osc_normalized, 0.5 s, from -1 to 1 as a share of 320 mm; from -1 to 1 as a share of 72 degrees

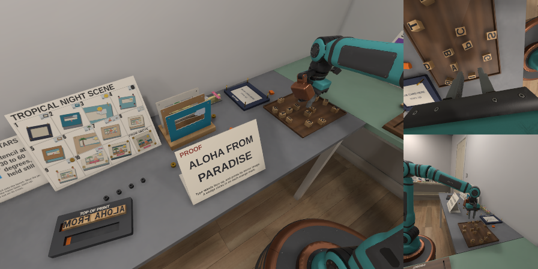R 543 -298 103, 0 1 -100, -99 16 0, 33. Base. Camera 253 432 632, 57 -37 -73, -59 -80 -6

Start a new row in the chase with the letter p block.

[-0.027, -0.101, -0.128, 0.002, -0.003, 0.092, 0.40, 0.000, 0.000, 0.000]
